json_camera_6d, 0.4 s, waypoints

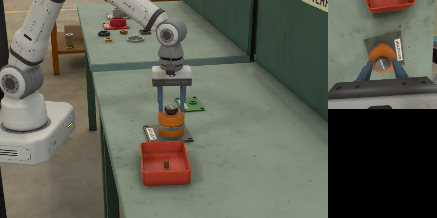R 22 -5 1596, 0 93 37, -100 2 -5, 51. Camera 680, 0 -93 -37
{"arm": {"position": [0.022, -0.005, 1.596], "rotation": [0.053, 0.370, -0.927, -0.999, 0.023, -0.048], "gripper": 0.051}}

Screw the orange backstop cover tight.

{"arm": {"position": [0.022, -0.005, 1.595], "rotation": [0.300, 0.353, -0.886, -0.954, 0.114, -0.278], "gripper": 0.001}}
